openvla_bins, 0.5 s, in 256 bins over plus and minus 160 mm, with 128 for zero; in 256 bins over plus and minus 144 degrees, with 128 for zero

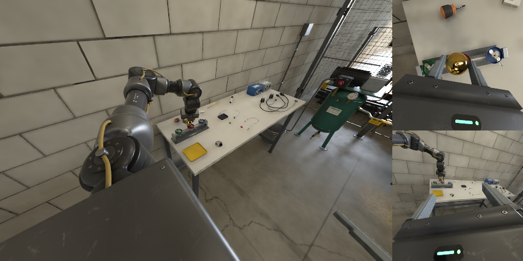R 321 131 237, -30 -57 76, 87 -50 -4, 110. L -54 -67 891, -16 39 91, 98 -8 20, 54. Camera 660, 0 -75 -66

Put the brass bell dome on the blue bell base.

128 128 128 128 128 128 255 186 106 162 131 118 117 111
